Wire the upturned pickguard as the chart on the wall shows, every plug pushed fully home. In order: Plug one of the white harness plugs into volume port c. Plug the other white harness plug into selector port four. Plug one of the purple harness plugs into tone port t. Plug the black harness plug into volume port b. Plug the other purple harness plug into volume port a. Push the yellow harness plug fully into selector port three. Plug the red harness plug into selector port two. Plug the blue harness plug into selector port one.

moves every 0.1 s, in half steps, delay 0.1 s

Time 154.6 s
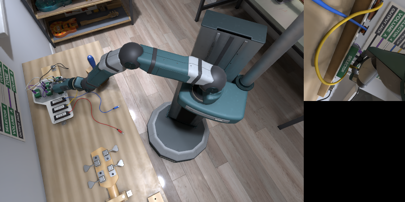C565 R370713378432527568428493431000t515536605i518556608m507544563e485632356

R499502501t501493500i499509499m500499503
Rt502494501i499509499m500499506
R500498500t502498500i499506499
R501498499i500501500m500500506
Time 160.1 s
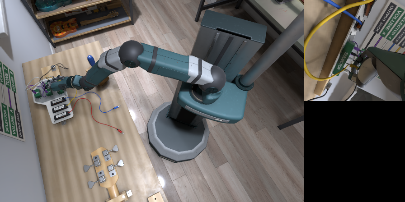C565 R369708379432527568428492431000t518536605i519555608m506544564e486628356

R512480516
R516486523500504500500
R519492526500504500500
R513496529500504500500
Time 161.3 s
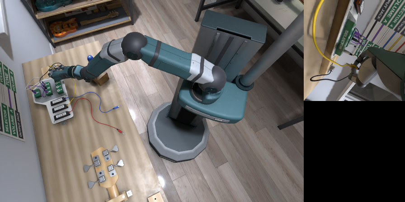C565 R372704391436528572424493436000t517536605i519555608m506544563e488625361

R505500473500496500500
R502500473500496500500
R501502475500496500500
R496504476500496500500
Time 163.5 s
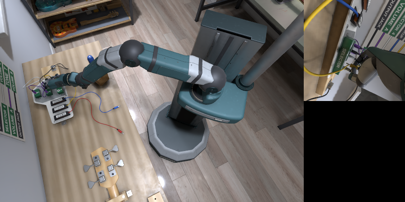C565 R366710381435534568427495432000t517536605i519555608m506545563e485630357

R500504500
R501502499
R504502496
R507500493
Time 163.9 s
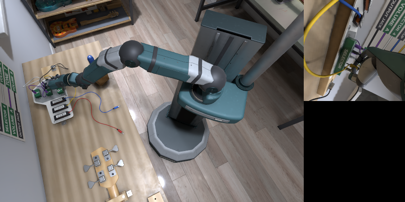C565 R367711381435534568427494432000t517536605i519555608m506545562e485630357

R507500493
R507500493500500500500
R507500496
R506500497
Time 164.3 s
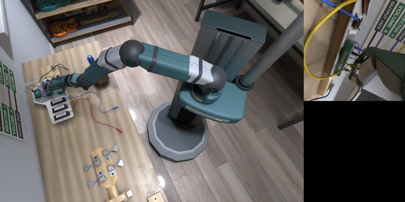C565 R368711379434534567427494432000t517536605i519555608m506545562e485629357

hold
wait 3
R500500500499500499500
R500502500497500497500
hold
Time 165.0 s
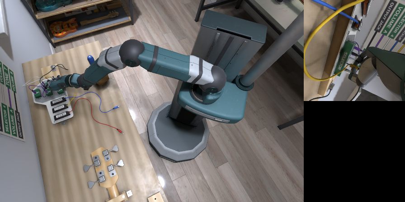C565 R369711379435535567427494432000t517536605i519555608m506545562e485629357

R501504499
R501506499
R500506500
R500508500
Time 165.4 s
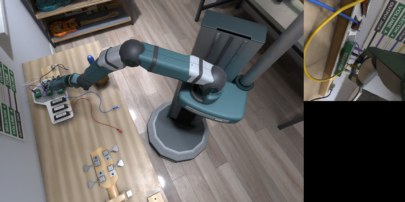C565 R369711379435536567427494432000t517536605i519555608m506545562e485629357

hold
R503504500
hold
hold
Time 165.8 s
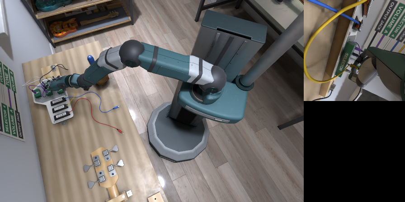C565 R369712379435536567427494432000t517537605i519555608m506545562e485629357

hold
R501506501
R503508500
R503508500
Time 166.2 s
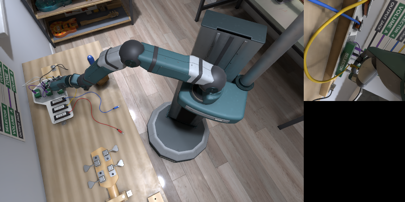C565 R369712379435536567427494432000t517537605i519555608m506545562e485629357

R503510500
hold
R500508500
hold
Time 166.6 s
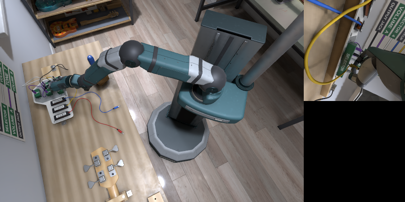C565 R369713379435536567427494432000t517537605i519555608m506545562e485630357

hold
R503504500t502514493i503485491
Rt501505498i501494498
Rt500499500i500501500
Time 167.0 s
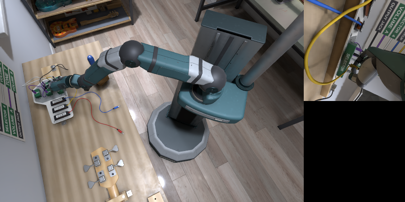C565 R369713379435536567427494432000t517536605i519555609m506545562e485630357

Rt500496501i500503499
Rt500495501i500504499
Rt500493501i499507499m500499505
Rt501496500m500498507
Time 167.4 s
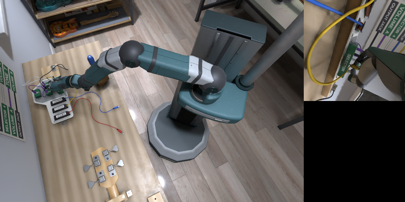C565 R369714379435536567427495432007t517531606i518560608m506545563e485630357

Rt501500500m500499508
R503502494i500501500m500500506
R507504490m500500505
R507508490i500499500
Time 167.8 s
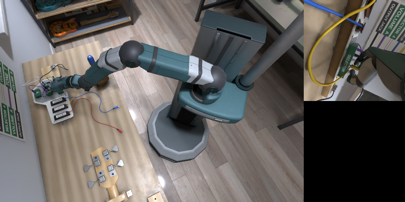C565 R370714378435536567427495432009t518530606i518564608m506544572e485630356

R504508493500498500500
R503508494
R503508497
R500506500500500500500
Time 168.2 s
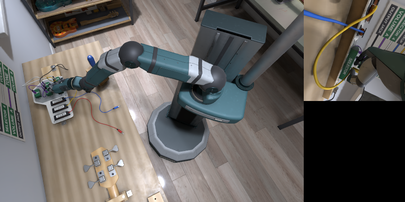C565 R370716377434536566427495431008t518531606i518564608m506543574e485630356

R497504503
R496502504
R496502507t500499500
R496502507
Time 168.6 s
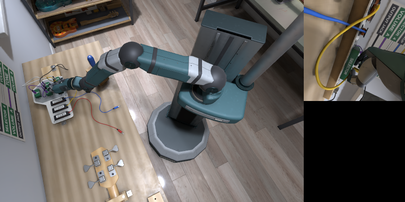C565 R370716378435536567427495432007t517531606i518564608m506543574e485631356

R494502506500500500500
R496500504
R496500504t501499501
hold
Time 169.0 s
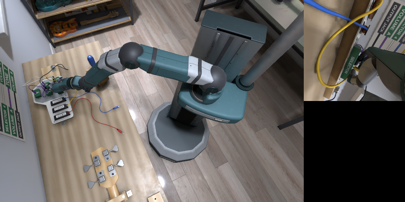C565 R369716379435536567427495432008t517530606i518564608m507543574e484632357

hold
R499498501m499500501
R499494501
R500488500t501500501
R500484500m500500502
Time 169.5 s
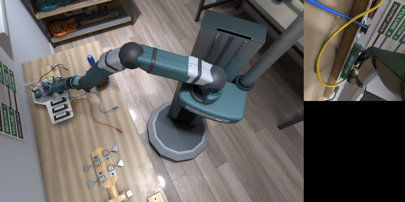C565 R369716379435536567427495432009t518530607i518564608m506543573e485631357

R500486497
R501490499t500500499
R501492499
Rm500500499
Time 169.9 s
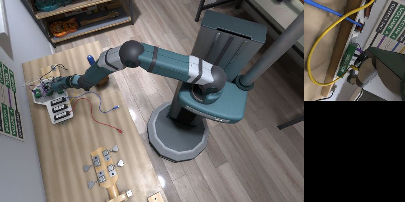C565 R369713379435536567427495432008t518530607i518564608m506543575e485629356

hold
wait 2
Rt500505500i501495500
hold
Ri501495500
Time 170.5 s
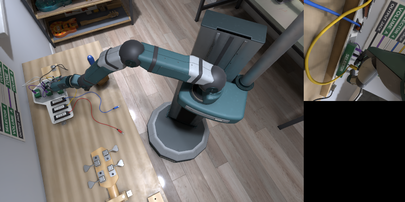C565 R369713379435536567427495432005t518532606i518561608m506543574e485629356

Ri500495500
Ri500495500
Rt500500499i500497498
Rt501508495i502491494m500500498
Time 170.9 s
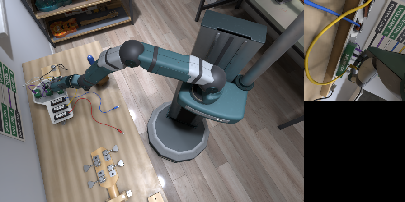C565 R369713379435536567427495432001t518534606i518557609m506543574e485629356

Rt502516490i504486489m500500497
Rt502517490i503485489m500500497
R500500500t502518490i504483490m500500497
Rt502517491i503484491m500500497
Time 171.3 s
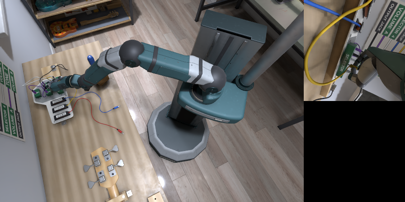C565 R369713379435536567427495432000t518536605i519555606m506543571e485629356

Rm500500497
Rm500500497
hold
R500502500i503484489m500500497
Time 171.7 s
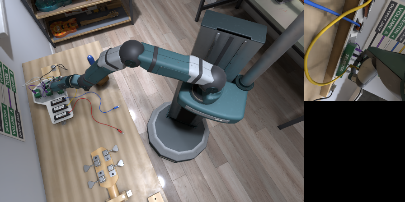C565 R369713379435536567427495432000t518536605i519555607m506543567e485629356

R500504500
hold
R500506500m500501498
hold
R500506500
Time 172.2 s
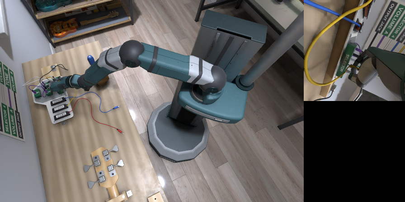C565 R369713379435536567427495432000t517536605i519555607m506544564e485630356

hold
hold
R501508501
R501510501
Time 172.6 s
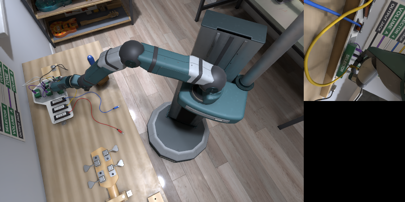C565 R369713379435536567427494432000t517536605i519555607m506544563e485630356

R503512500
hold
R503512503
R503512503
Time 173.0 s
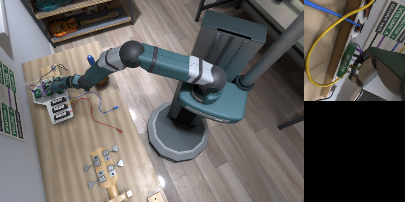C565 R369713379435536567427494432000t517536605i519555607m506544563e485630356

hold
hold
R501514501
R503516503
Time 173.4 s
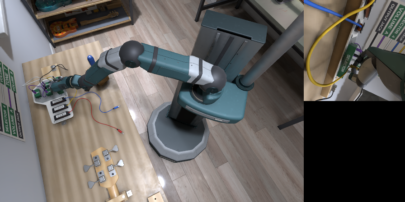C565 R369714379435536567427494432000t517536605i519555607m506544563e485630356

R504518502
R504520502
R501522501
R501522501
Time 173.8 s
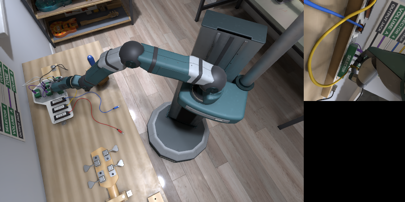C565 R369715379435536567427494432000t517536605i519555607m506544563e485631357

R503516503
hold
hold
R504510502t502509496i501491496
R504504502t500499500i500499500
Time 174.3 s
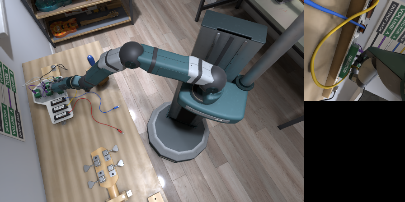C565 R369715379435536567427494432000t517537605i519556607m506544563e485631357

R501502501t500497500i500501500
R501502501500500500500t500495501i500503499
Rt500493502i499507499m500500503
R501502501t500495501i499507500m500500506
